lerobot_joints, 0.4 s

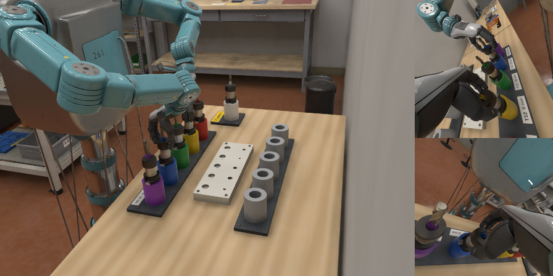R joints 74 30 -97 93 111 -75 -96, 324 -95 153, 0 1 -100, -88 47 0, 48, tips 15 15 124, 24 78 125, 6 78 125. L joints 62 53 -94 128 44 -46 24, 322 105 152, -1 1 -100, -48 88 1, 48, tips 15 -15 125, 24 -78 125, 7 -79 125. Torso joints 476. Base. Camera 805 -1007 702, -31 83 -47, 95 32 -6
{"right_j1.pos": 73.6, "right_j2.pos": 30.0, "right_j3.pos": -97.3, "right_j4.pos": 93.3, "right_j5.pos": 111.3, "right_j6.pos": -75.0, "right_j7.pos": -95.7, "right_grip.pos": 50, "right_thumb_x.pos": 15.0, "right_thumb_y.pos": 14.9, "right_thumb_z.pos": 124.2, "right_index_x.pos": 23.8, "right_index_y.pos": 78.0, "right_index_z.pos": 125.3, "right_middle_x.pos": 6.4, "right_middle_y.pos": 78.2, "right_middle_z.pos": 125.3, "left_j1.pos": 62.0, "left_j2.pos": 52.6, "left_j3.pos": -94.2, "left_j4.pos": 127.6, "left_j5.pos": 44.0, "left_j6.pos": -45.6, "left_j7.pos": 24.4, "left_grip.pos": 50, "left_thumb_x.pos": 15.2, "left_thumb_y.pos": -15.2, "left_thumb_z.pos": 124.6, "left_index_x.pos": 23.6, "left_index_y.pos": -77.9, "left_index_z.pos": 125.3, "left_middle_x.pos": 6.9, "left_middle_y.pos": -78.6, "left_middle_z.pos": 125.1, "t1.pos": 476.3, "forward.pos": 0.0, "left.pos": 0.0, "turn_left.pos": 0.0}

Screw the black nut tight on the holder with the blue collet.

{"right_j1.pos": 78.5, "right_j2.pos": 14.7, "right_j3.pos": -104.7, "right_j4.pos": 86.1, "right_j5.pos": 107.0, "right_j6.pos": -94.5, "right_j7.pos": -129.5, "right_grip.pos": 51, "right_thumb_x.pos": 14.8, "right_thumb_y.pos": 14.3, "right_thumb_z.pos": 124.3, "right_index_x.pos": 23.8, "right_index_y.pos": 78.2, "right_index_z.pos": 125.4, "right_middle_x.pos": 6.5, "right_middle_y.pos": 78.8, "right_middle_z.pos": 125.2, "left_j1.pos": 42.7, "left_j2.pos": 41.1, "left_j3.pos": -82.1, "left_j4.pos": 134.7, "left_j5.pos": 10.2, "left_j6.pos": -87.8, "left_j7.pos": 75.8, "left_grip.pos": 50, "left_thumb_x.pos": 15.2, "left_thumb_y.pos": -15.3, "left_thumb_z.pos": 124.6, "left_index_x.pos": 23.7, "left_index_y.pos": -78.6, "left_index_z.pos": 125.3, "left_middle_x.pos": 6.9, "left_middle_y.pos": -78.7, "left_middle_z.pos": 125.0, "t1.pos": 477.1, "forward.pos": 0.0, "left.pos": 0.1, "turn_left.pos": 0.0}
